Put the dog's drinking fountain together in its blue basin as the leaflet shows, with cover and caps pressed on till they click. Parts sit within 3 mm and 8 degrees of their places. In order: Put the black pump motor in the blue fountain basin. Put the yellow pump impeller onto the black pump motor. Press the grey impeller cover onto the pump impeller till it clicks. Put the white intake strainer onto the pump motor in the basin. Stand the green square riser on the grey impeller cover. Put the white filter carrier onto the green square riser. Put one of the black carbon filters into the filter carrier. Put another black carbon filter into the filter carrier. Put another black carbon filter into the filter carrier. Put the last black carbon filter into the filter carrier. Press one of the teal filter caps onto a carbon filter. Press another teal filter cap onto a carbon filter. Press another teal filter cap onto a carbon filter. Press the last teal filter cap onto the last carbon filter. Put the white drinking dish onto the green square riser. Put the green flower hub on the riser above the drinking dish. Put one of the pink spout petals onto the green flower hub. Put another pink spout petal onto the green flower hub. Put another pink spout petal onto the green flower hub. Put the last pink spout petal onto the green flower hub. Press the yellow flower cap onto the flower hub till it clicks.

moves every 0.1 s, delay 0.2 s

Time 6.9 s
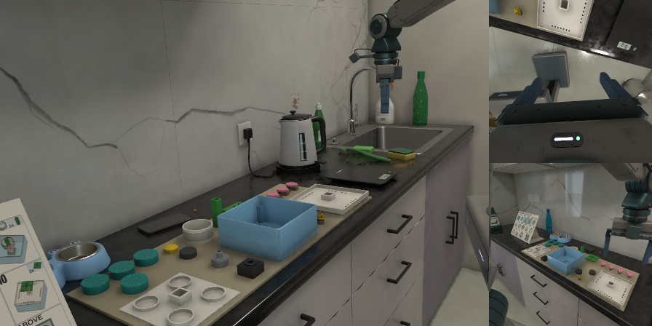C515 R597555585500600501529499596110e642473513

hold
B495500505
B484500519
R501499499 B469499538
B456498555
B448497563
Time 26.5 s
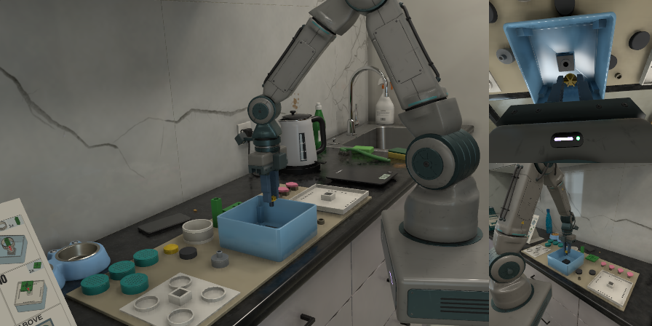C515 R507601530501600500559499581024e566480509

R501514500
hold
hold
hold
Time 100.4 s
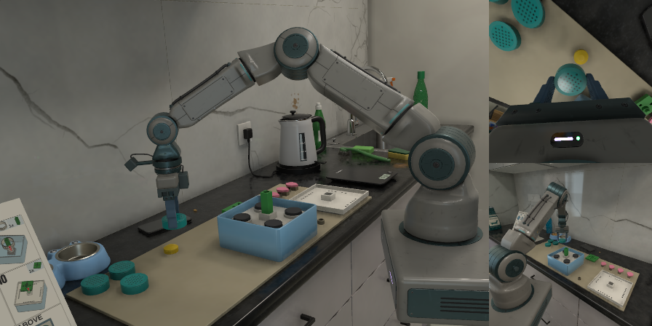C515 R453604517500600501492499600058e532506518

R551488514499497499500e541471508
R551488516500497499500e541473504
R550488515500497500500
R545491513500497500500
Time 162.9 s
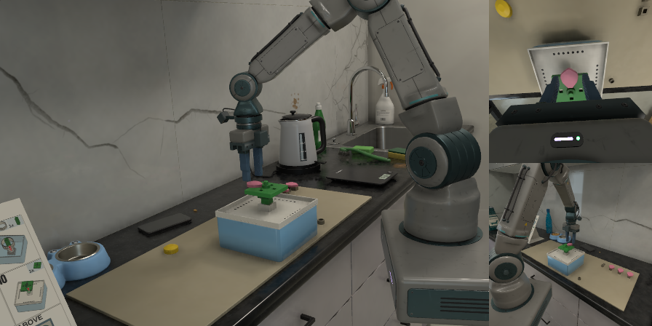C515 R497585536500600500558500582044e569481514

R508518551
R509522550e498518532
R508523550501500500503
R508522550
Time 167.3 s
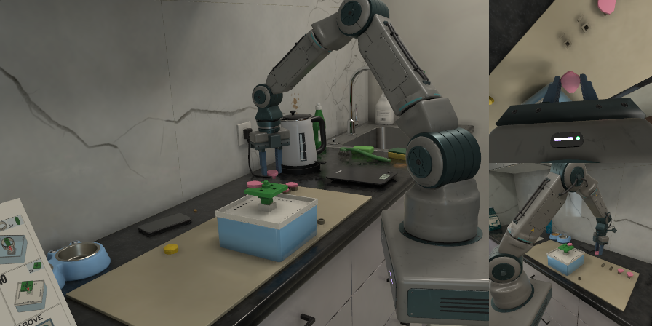C515 R512595578499600500597501524036e569487528

R501480448499533500500
R502480449499533500500
R501481449499532500500
R501484453500529500500
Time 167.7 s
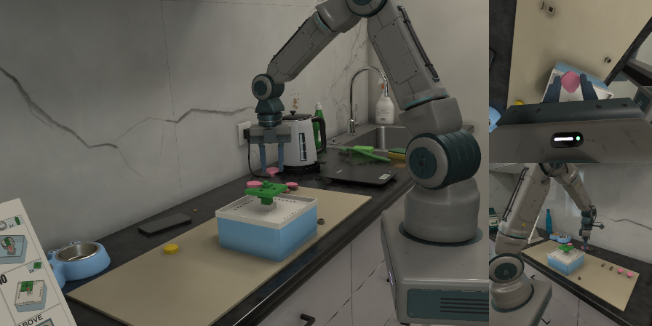C515 R511588558499600500598501482036e571480515

R500496467500521500500
R500508482499511500500
R500510494499505499500
hold
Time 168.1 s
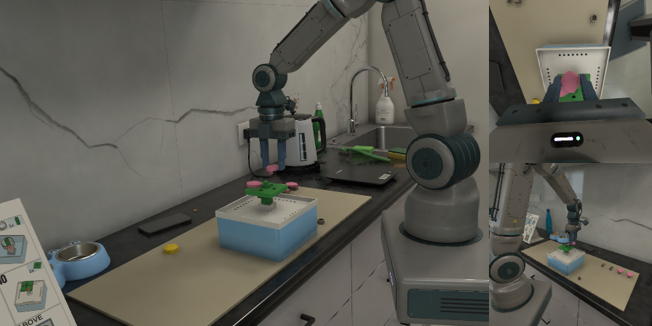C515 R511582539498600501583502444036e575475501

R500500499500500500500
hold
hold
hold
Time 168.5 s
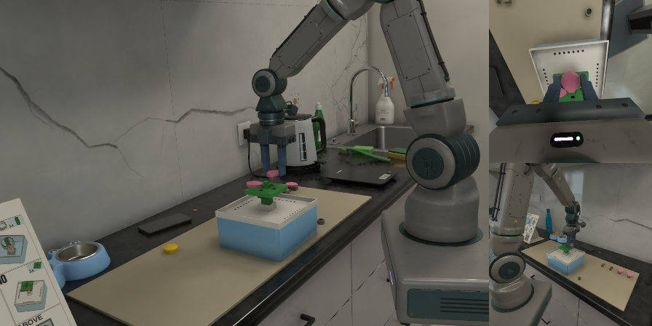C515 R511585537499600500580501441036e574475501

hold
R500505500500499500500
R501510500500498500500
R501511501
R500508501
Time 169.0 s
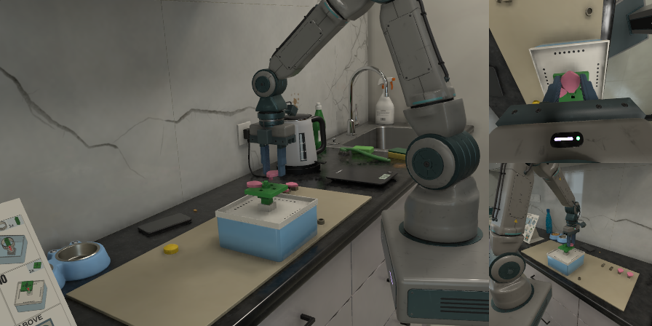C515 R511585537499600500581501441036e574475501

R499507500
R499507499
hold
hold
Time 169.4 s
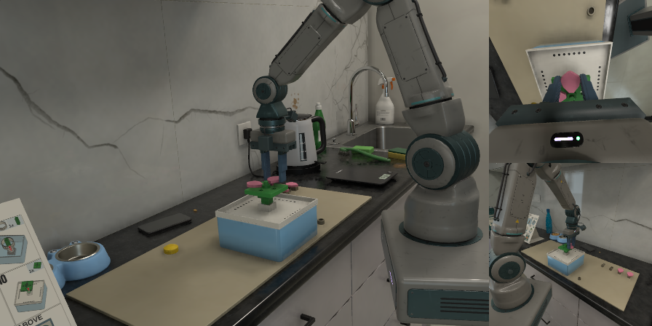C515 R511589537499600499582501442036e572476503

hold
R500500500500500500510
R500500500500500500508
hold
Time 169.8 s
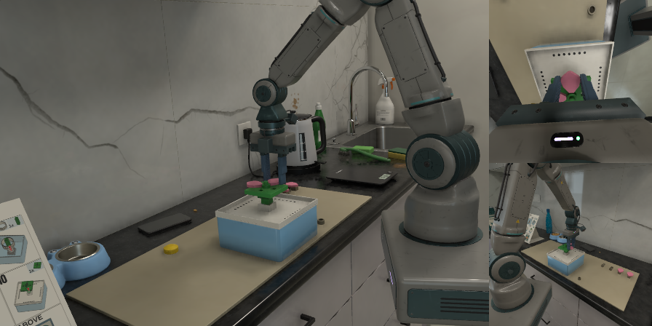C515 R511590537499600500582501442036e572476503

hold
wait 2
R501490502500499500500
R501481507500497500500
R502485522501489500500
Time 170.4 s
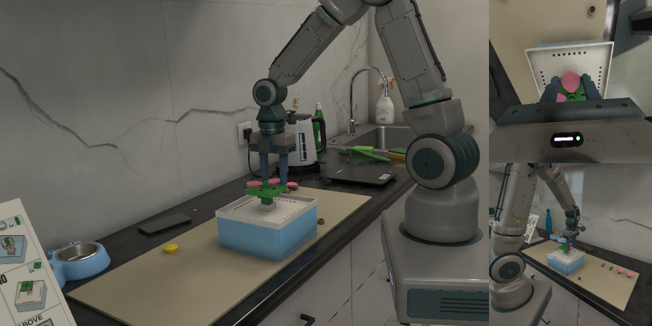C515 R511590537499600500582501442044e572476503

R503498538500480500500
R503510548500475500500e494511532
R504516550500474500500e494514537
R505518550500474500500e494516538
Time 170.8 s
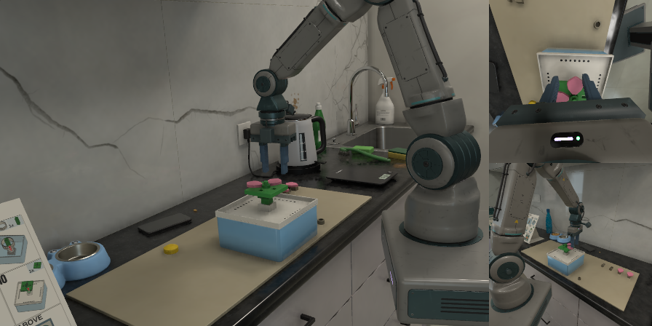C515 R512585546499600500590501456044e573477505

R504518549500473500500e495518537
R504518549501473500500e497520537
R504518549501474500500
R504518550500474501500
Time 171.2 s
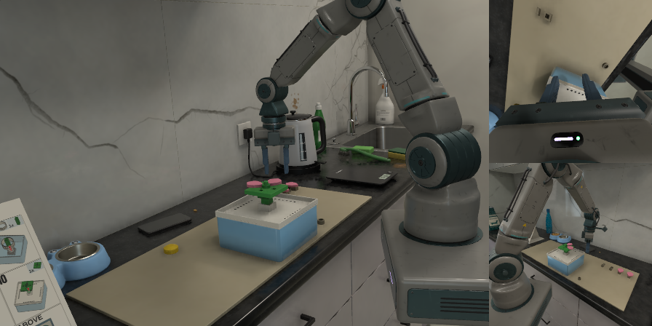C515 R514593567499600499600500493044e571483522

R504518550500474501503
R504518550501474500500
R504517549501473500500
R504518549501473500500
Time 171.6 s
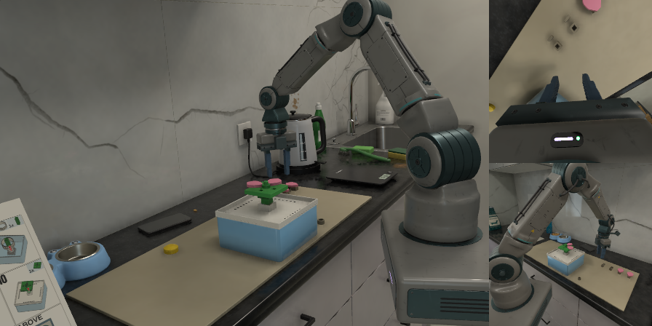C515 R517601591499600499593501536047e571497541

R505518549500474500500
R503518547500475501500e504538532
R503518543501477501500e504537528
R503519529501485500500
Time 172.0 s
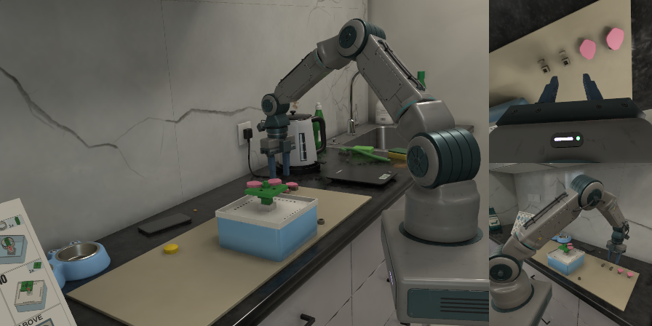C515 R519608609500600499576500565047e572508552

R500519513501493500500
R499512503
hold
hold
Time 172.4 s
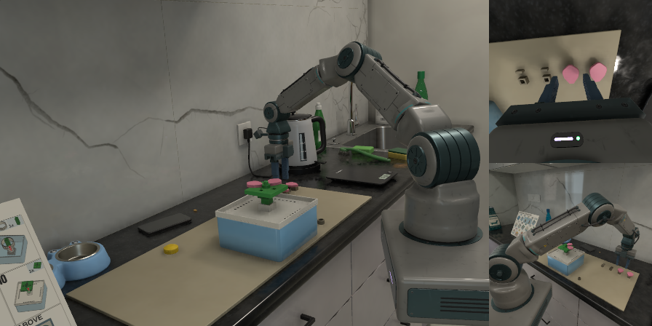C515 R521616622500600499559500581047e572521561

hold
R500507499
R500513499
R500516500
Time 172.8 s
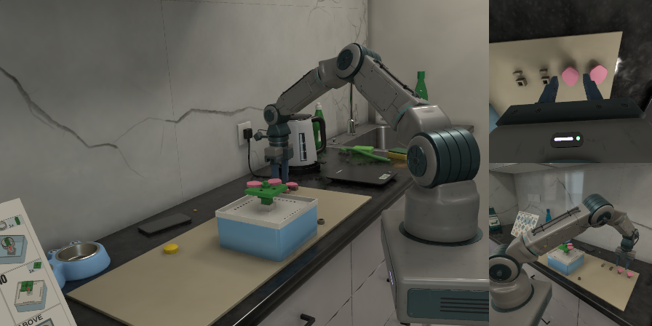C515 R521617622500600500558500581047e572521561

R500513500
R501508500
hold
hold
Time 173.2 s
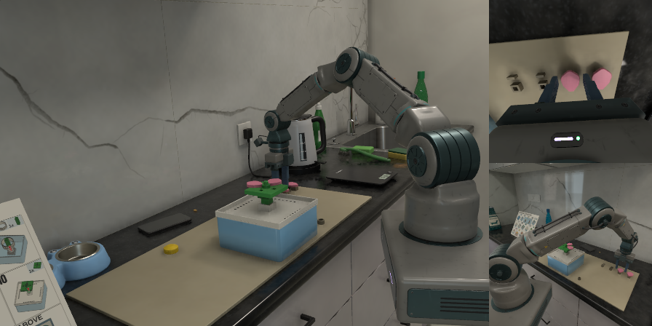C515 R521623622500600500558500581047e572524562

R500500499500500500477
hold
hold
hold
